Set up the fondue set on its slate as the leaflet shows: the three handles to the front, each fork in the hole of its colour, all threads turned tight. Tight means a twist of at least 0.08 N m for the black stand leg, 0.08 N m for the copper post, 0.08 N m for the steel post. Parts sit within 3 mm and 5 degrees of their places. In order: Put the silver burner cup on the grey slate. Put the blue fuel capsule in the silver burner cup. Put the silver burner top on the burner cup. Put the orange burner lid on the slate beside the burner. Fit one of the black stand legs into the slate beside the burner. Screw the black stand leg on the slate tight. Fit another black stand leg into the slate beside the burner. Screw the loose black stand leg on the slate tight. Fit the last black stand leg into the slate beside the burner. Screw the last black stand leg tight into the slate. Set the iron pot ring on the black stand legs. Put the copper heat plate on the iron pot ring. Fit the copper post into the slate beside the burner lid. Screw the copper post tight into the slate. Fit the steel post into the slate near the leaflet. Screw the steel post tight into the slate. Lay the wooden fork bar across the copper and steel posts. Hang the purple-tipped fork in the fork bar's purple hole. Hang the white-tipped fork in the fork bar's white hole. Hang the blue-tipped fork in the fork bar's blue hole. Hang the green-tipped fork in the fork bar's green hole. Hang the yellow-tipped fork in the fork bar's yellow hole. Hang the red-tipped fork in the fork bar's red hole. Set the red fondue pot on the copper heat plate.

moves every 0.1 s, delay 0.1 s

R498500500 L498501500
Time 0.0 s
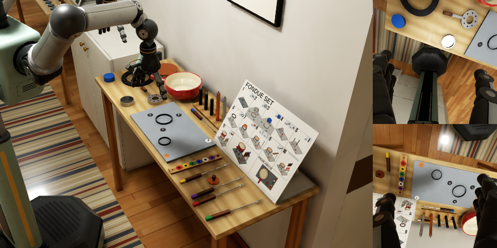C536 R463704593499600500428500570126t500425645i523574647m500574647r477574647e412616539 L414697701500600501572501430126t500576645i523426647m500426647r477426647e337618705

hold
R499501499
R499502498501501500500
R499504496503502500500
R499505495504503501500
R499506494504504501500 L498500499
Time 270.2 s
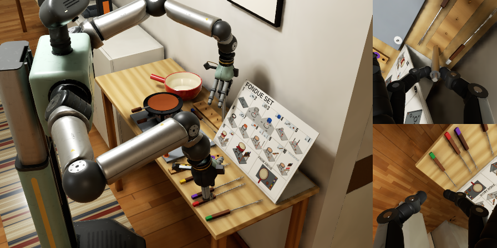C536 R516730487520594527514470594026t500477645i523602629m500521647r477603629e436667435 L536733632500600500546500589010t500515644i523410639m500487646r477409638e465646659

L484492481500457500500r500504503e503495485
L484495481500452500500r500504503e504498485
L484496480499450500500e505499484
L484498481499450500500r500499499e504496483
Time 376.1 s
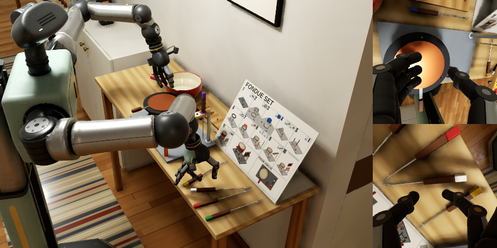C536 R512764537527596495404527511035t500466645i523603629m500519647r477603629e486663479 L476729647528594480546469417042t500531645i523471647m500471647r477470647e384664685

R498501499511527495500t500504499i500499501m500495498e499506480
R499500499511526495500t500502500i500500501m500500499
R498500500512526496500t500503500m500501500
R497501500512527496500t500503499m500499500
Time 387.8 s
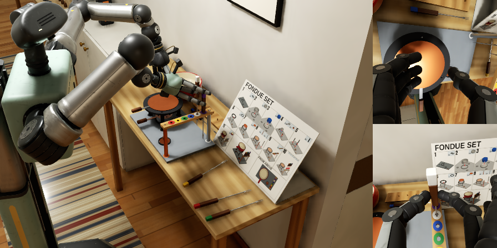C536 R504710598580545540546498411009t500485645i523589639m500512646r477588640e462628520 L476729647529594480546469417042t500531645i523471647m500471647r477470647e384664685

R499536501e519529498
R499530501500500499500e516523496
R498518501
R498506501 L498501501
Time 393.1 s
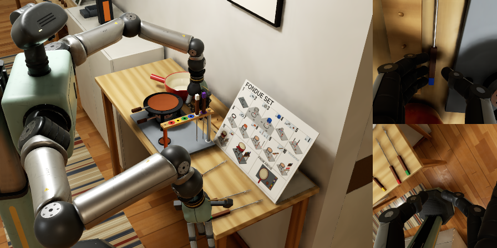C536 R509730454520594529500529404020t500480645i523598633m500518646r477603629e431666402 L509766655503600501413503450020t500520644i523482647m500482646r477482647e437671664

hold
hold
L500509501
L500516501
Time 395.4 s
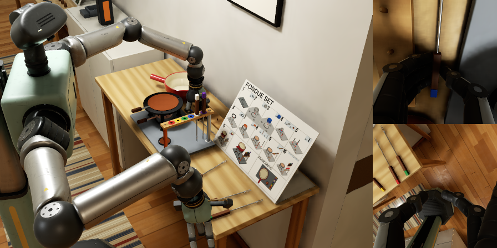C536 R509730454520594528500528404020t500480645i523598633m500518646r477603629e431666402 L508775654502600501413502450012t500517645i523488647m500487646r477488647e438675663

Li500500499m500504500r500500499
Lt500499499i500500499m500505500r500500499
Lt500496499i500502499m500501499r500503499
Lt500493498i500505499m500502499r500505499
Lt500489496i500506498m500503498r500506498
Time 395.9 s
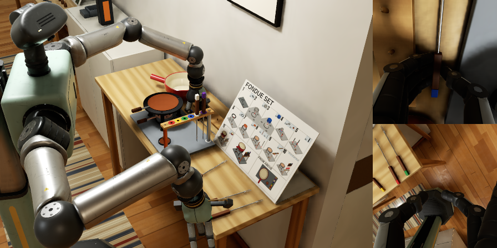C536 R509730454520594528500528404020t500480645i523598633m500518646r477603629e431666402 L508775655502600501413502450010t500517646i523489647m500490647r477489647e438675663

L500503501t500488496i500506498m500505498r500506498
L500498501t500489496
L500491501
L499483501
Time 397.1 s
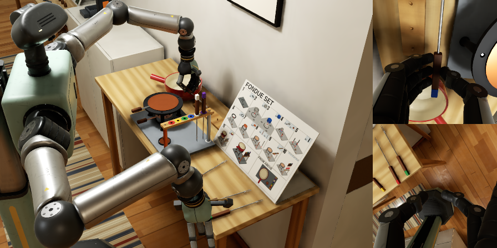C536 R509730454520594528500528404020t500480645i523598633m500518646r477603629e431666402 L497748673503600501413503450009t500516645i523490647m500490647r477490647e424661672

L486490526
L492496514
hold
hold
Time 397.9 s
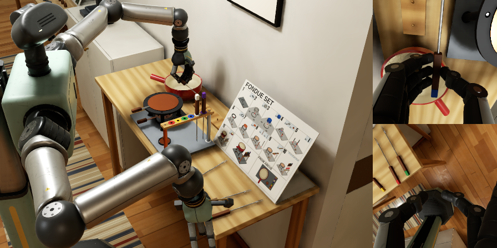C536 R510730455519594528501528404020t500480645i523598633m500518646r477603629e431666402 L490744683503600501414503449009t500516645i523490647m500490647r477490647e417659675

Li500506498r500507497 B490486549
B488483559
B488481565
B488482564
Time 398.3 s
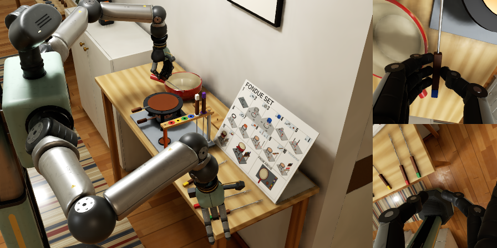C536 R518730470515594531516528405020t500480645i523598633m500518646r477603629e447666405 L463744693503600502423503436009t500516645i523490647m500490647r477491647e395659674

B489484558
B491487548
B494491532
B497496514
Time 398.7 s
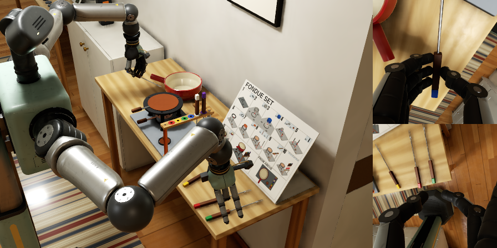C536 R524730488510594533531528409020t500480645i523598633m500518646r477603629e466666413 L434744698502600502434503425009t500516645i523490647m500490647r477491647e368659668

hold
L500501501
hold
hold
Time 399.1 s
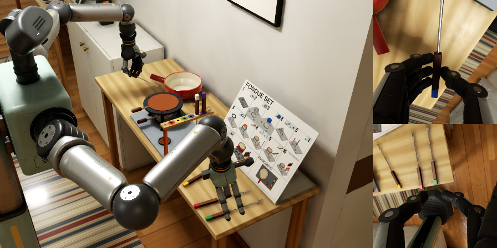C536 R525730489509594533532528410020t500480645i523598633m500518646r477603629e468666414 L432744698502600502435503424009t500516645i523490647m500490647r477491647e365659667

hold
hold
Lt500490497m500503499
hold
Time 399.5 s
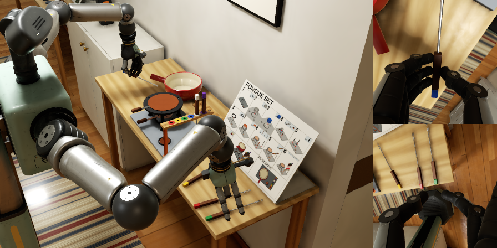C536 R525730489509594533532528410020t500480645i523598633m500518646r477603629e468666414 L432744698502600502435503424009t500516645i523490647m500490647r477491647e365659667

hold
R498500500 L498513502500496500500
L497526502500490500500
R498500501 L496539503500482500500
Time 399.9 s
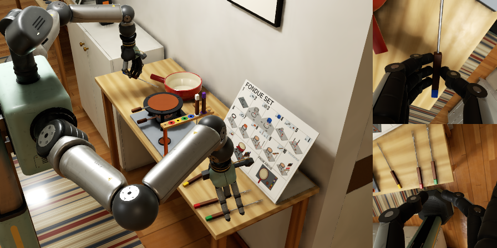C536 R525730489509594533532528410020t500480645i523598633m500518646r477603629e468666414 L432746698502600502437503423009t500516646i523490647m500490647r477491647e365660667

L496546504499476499500
L496545504499476499500
L497539503500481499500
L498531501500489500500e508509500
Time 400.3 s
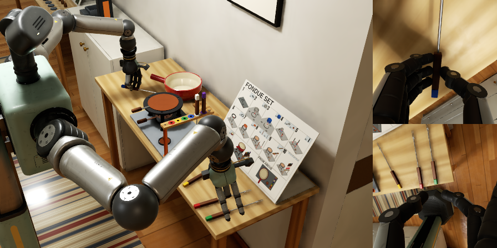C536 R525730489509594533532528410020t500480645i523598633m500518646r477603629e468666414 L430766700502600502467502406009t500516646i523490647m500490647r477491647e366669668

L499522501500496500500e509503499
L500511501
L499505501
L499501501500500499500
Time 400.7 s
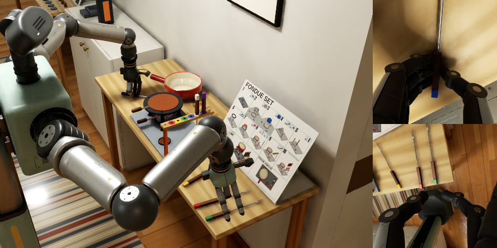C536 R525730489509594533532528410020t500480645i523598633m500518646r477603629e468667414 L430773700501600502473502404009t500516646i523490647m500490647r477491647e369673668

hold
hold
hold
L499503501
L499506501
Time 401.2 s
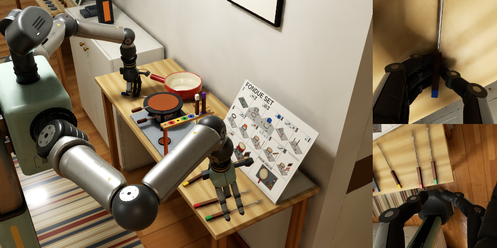C536 R524730489509594533532528410020t500480645i523598633m500518646r477603629e468667414 L430773700502600502474503404009t500516646i523490647m500490647r477491647e368673668

L499507501
L500507501i500507497
L500507501
L499501501
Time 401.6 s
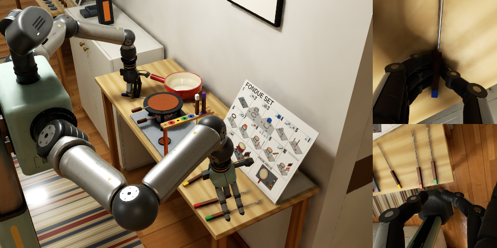C536 R525730489509594533532528410020t500480645i523598633m500518646r477603629e468667414 L430775700502600502474502404009t500516646i523490647m500490647r477491647e368674668

hold
hold
R498500500
hold
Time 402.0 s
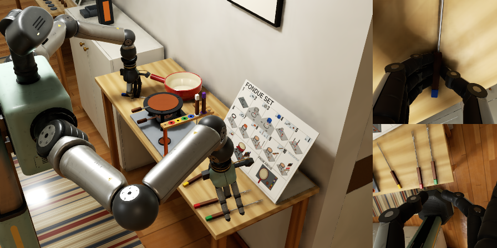C536 R525730489509594533532528410020t500480645i523598633m500518646r477603629e468666414 L430775700502600502473502404009t500516646i523490646m500490647r477491647e368674668

hold
L500501501t500494498i500504498m500502499r500504498
L500500501t500499500i500501500m500501500r500501500
Lt500501500i500499500m500499500r500499500
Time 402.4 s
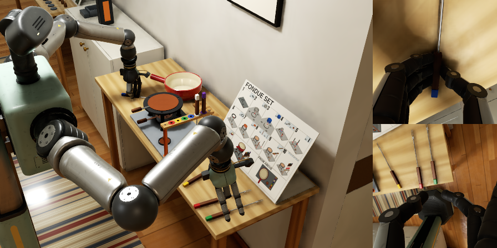C536 R524730488509594533532528410020t500480645i523598633m500518646r477603629e468667414 L430775700502600502474502404009t500516646i523490646m500490647r477490647e368674668

hold
Lt500501500i500499500m500499500r500499500
Li500499500m500498500r500499500
Lt500504500i500496500m500496500r500496500
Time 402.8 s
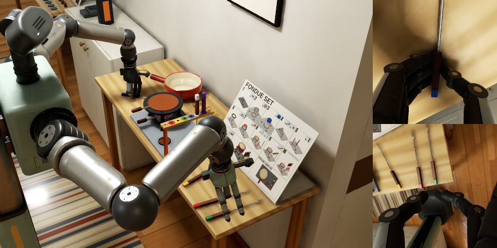C536 R524730488509594533532528410020t500480645i523598633m500518646r477603629e468667414 L430775700502600502473503404012t500518646i523488647m500488647r477489647e368674668

L499500500t500506499i500493500m500493500r500492500
L499493500t500504499
L499486501t500501499
L499484501t500499500
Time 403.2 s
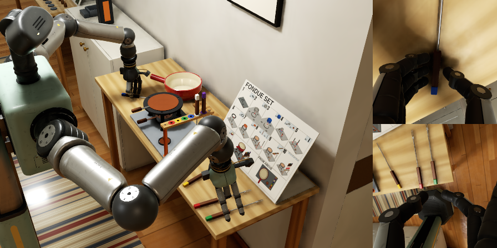C536 R525730489509594533532528410020t500480645i523598633m500518646r477603629e468667414 L430772700502600502474503404023t500523645i523482647m500482647r477482647e368674668

L499487500t500498500
L499494501
hold
hold
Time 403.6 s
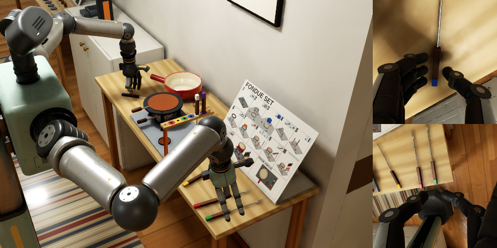C536 R524730488509594533532528410020t500480645i523598633m500518646r477603629e468667414 L430767700502600502473503404022t500521645i523481647m500481647r477481647e366671668

hold
L499501500i500499500m500499500
Lt500508502i500487503m500492502r500488503
Lt500523505i500465504m500474504r500465504
Lt500545503i500441496m500457503r500441496
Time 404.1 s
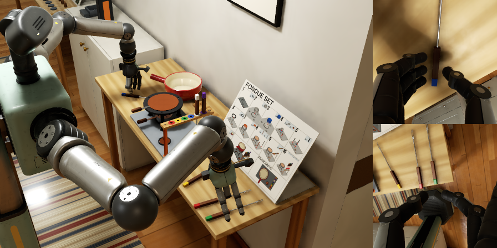C536 R524730488509594533532528410020t500480645i523598633m500518646r477603629e468667414 L430768700502600502473503404024t500521646i523479647m500480647r477479648e366671668

Lt500546499i500437486m500454498r500437486
Lt500538495i500455484m500467495r500455484
Lt500521494i500476488
Lt500511496i500487491r500487491
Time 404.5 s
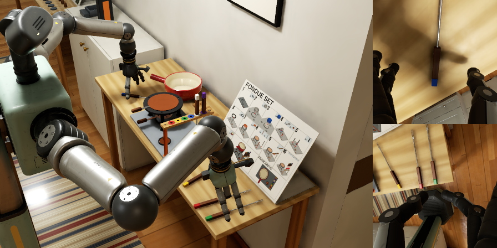C536 R525730489509594533532528410020t500480645i523598633m500518646r477603629e468667414 L430768700502600502474503404121t500569648i523410639m500430648r477410639e366671668

Li500490492r500489491
L498500501500501500500t500501499i500492494m500501500
L493495502500507499500t500496500m500505500
L488491503500516498500t500492500m500508500
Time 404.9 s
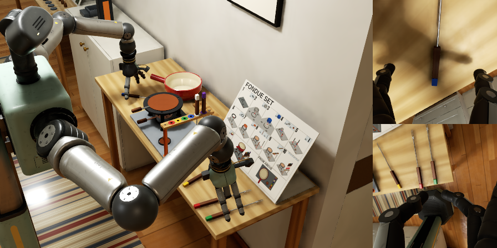C536 R525730488509594533532528410020t500480645i523598633m500518646r477603629e468667414 L430767700502600502471503404126t500575645i523399630m500428647r477399630e366671668

L490494503499532496500t500490500m500510500
L494498503500546494500t500490499m500510499e488490500
L498501502501552492500t500491499m500511499e485497501
L498501501502552492500t500493500m500511500
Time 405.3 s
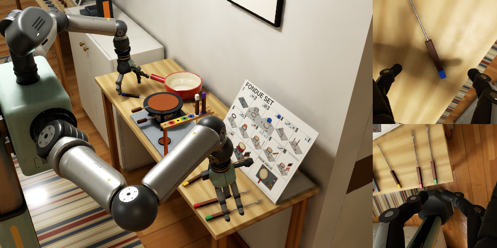C536 R524730488509594533532528410020t500480645i523598633m500518646r477603629e468667414 L427765701510600499427507432106t500563645i523397629m500440647r477398629e359669669

L498501502503546492500t500494500m500511500
L498501501504540493500t500494500m500511500
L498501501504531494500t500493500m500512500
L499501501503525495500t500492499m500512500
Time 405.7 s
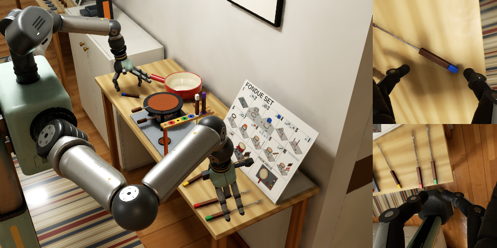C536 R524730489509594533532528410020t500480645i523598633m500518646r477603629e468667414 L426764701519598495402518492086t500556645i523397629m500453646r477397629e352670669

L499501501503522496500t500491499m500512500
L498501501503521496500t500491500m500512500
L498502501503521495500t500491500m500512500
L499501501504522495500t500491500m500512500
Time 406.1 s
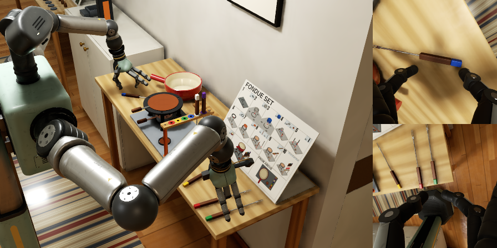C536 R525730488509594533532528410020t500480645i523598633m500518646r477603629e468667414 L426764701523597493406524525063t500548645i523397629m500467647r477397629e350670669

L499501501504521495500t500491500m500512500
L499501501504521495500t500490500m500510500e495503500
L498502502505521495500t500489500m500505500
L498502502505521495500t500488500m500504500
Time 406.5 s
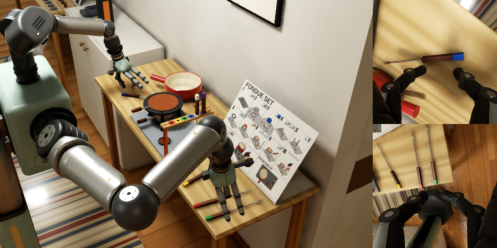C536 R525730488509594533532528410020t500480645i523598633m500518646r477603629e468667414 L426764701528596491422528556041t500538645i523397629m500480647r477397629e347671669

L498501501505521494500t500488500m500502500
R498500501 L499501501505521494500t500488500
L499501501505521495500t500498499m500503499r500500501
L499501501506521495500t500497499i500502502m500508498r500502502
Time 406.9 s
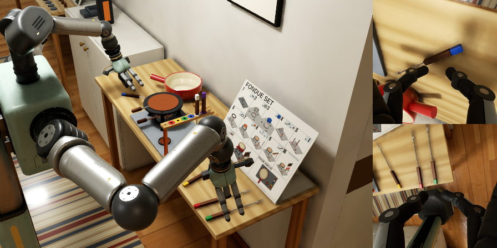C536 R524730489509594533532528410020t500480645i523598633m500518646r477603629e468667414 L426764701533594489446528579026t500525645i523397629m500482647r477397629e344672669

L498502501506520494500t500498500i500500499m500499500r500500501
L498502501506520494500t500496501m500498501
L498501501506520494500t500496500
L499501501507520494500t500499500i500498498m500499500
